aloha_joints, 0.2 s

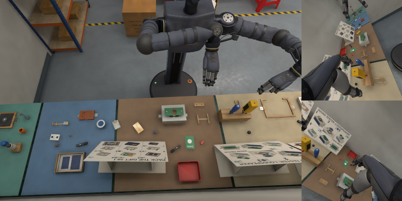R joints 119 9 -82 103 -96 99 -87, 436 66 1184, 0 0 -100, 100 0 0, 96, tips 15 -12 123, 21 106 124, 4 106 125, -13 107 122, -28 104 102. L joints 80 71 -52 86 113 -93 -46, 495 388 1118, 0 0 -100, -40 92 0, 87, tips 15 5 124, 24 -95 126, 6 -99 125, -10 -40 66, -22 -39 60. Torso joints 680. Base. Camera 936 -242 1961, -43 -1 -91, 4 100 -3
[1.394, 1.231, -0.913, 1.500, 1.976, -1.628, -0.799, 0.90, 0.015, 0.005, 0.124, 0.024, -0.095, 0.126, 0.006, -0.099, 0.125, -0.010, -0.040, 0.066, -0.022, -0.039, 0.060, 2.078, 0.158, -1.428, 1.805, -1.677, 1.720, -1.513, 1.00, 0.015, -0.012, 0.123, 0.021, 0.106, 0.124, 0.004, 0.106, 0.125, -0.013, 0.107, 0.122, -0.028, 0.104, 0.102, 0.680, 0.000, 0.000, 0.000]

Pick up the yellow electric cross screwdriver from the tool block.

[1.410, 1.138, -0.917, 1.409, 1.974, -1.696, -0.910, 0.78, 0.015, 0.000, 0.124, 0.024, -0.091, 0.126, 0.006, -0.094, 0.125, -0.010, -0.040, 0.067, -0.021, -0.039, 0.060, 2.077, 0.158, -1.428, 1.804, -1.678, 1.719, -1.514, 1.00, 0.015, -0.012, 0.123, 0.021, 0.106, 0.124, 0.004, 0.106, 0.125, -0.013, 0.107, 0.122, -0.028, 0.104, 0.102, 0.680, 0.000, 0.000, 0.000]
